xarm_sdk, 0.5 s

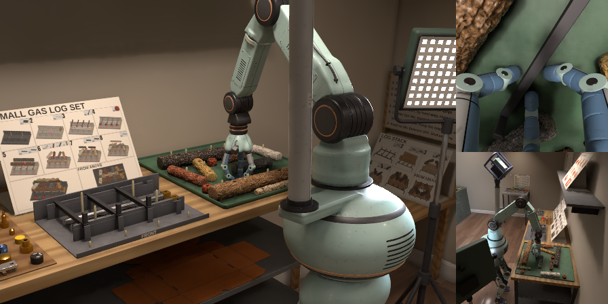R 424 -43 19, -5 -1 -100, 98 20 -5, 31, tips 0 -24 147, 21 11 146, -21 11 146. Base. Camera -848 1095 636, 73 -62 -30, -64 -77 3
arm.set_servo_cartesian([424.4, -43.4, 18.8, -176.8, -0.1, 101.8])
arm.set_gripper_position(188)
arm.move_thumb(0.0, -24.0, 146.7)
arm.move_index(20.8, 11.3, 146.0)
arm.move_middle(-20.6, 11.1, 145.9)
base.move(0.0, 0.0, 0.0)

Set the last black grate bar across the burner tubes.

arm.set_servo_cartesian([423.7, -43.3, 15.8, -176.5, -0.2, 101.8])
arm.set_gripper_position(97)
arm.move_thumb(0.0, -14.4, 145.5)
arm.move_index(13.2, 7.7, 144.8)
arm.move_middle(-13.2, 7.7, 144.8)
